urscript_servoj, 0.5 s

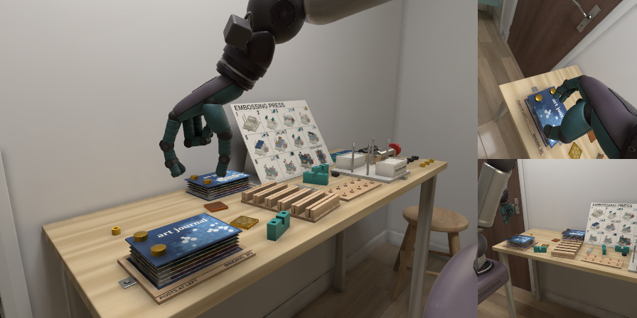R joints 64 29 102 116 -45 38 26, 443 173 193, 0 0 -100, 85 53 0, 52, tips 15 13 124, 24 81 126, 6 80 125, -10 40 66, -21 40 60. Torso joints 582. Base. Camera 83 433 298, 71 -67 -21, -69 -72 -3
servoj([1.1194, 0.4976, 1.7723, 2.0237, -0.7936, 0.6618, 0.4529])
rq_move(116)
set_thumb([0.015, 0.013, 0.124])
set_index([0.024, 0.081, 0.126])
set_middle([0.006, 0.080, 0.125])
set_ring([-0.010, 0.040, 0.066])
set_little([-0.021, 0.040, 0.060])
set_torso([0.582])
set_base([0.000, 0.000, 0.0000])

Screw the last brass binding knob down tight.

halt
